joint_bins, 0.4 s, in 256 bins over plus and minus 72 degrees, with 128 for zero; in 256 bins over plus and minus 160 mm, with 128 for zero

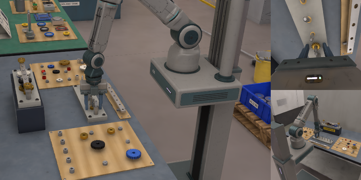R joints 1 44 8 121 -18 17 -62, 479 43 26, 0 1 -100, -99 10 0, 48. Torso joints 580. Base. Camera 768 1485 870, -28 -84 -46, -96 29 5

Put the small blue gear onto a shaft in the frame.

136 114 136 130 131 142 123 111 128 128 128 128
